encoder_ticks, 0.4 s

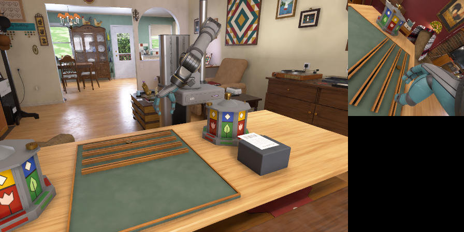R joints -7 47 -47 92 -5 46 85, 436 -307 136, 0 1 -100, -32 -95 -1, 36, tips 13 15 104, 20 63 105, 5 64 105. Torso joints 582. Base. Camera 1178 -589 381, -87 38 -32, 40 92 -2
1963,2585,1511,3094,1991,2571,3015,36,13,15,104,20,63,105,5,64,105,582,0,0,2048

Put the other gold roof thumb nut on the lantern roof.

2240,2634,1643,3042,1983,2322,2728,36,13,15,104,21,63,105,5,63,105,582,0,0,2048
